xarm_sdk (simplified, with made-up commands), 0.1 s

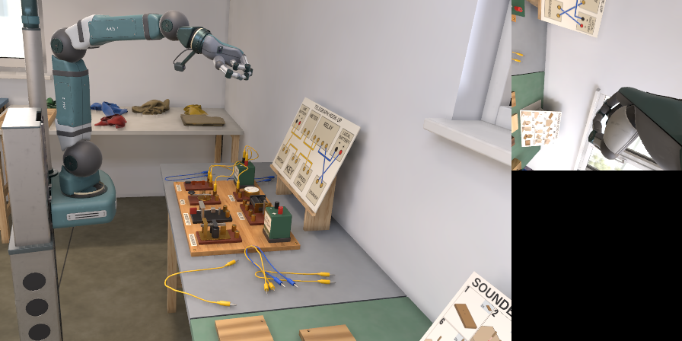R 421 -384 592, 9 -87 -48, 100 9 3, 0, tips 16 41 104, 20 51 106, 7 45 63. Base. Camera 0 -1443 755, 39 86 -33, 92 -39 7
arm.set_servo_cartesian([421.3, -384.5, 592.1, 176.9, 61.1, 92.2])
arm.set_gripper_position(0)
arm.move_thumb(16.5, 41.4, 104.2)
arm.move_index(19.8, 50.6, 106.4)
arm.move_middle(6.6, 44.8, 62.8)
base.move(0.0, 0.0, 0.0)

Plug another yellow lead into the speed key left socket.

arm.move_thumb(20.6, 57.3, 94.9)
arm.move_index(22.7, 34.7, 95.7)
arm.move_middle(6.6, 44.5, 62.9)
base.move(0.1, 0.0, 0.0)
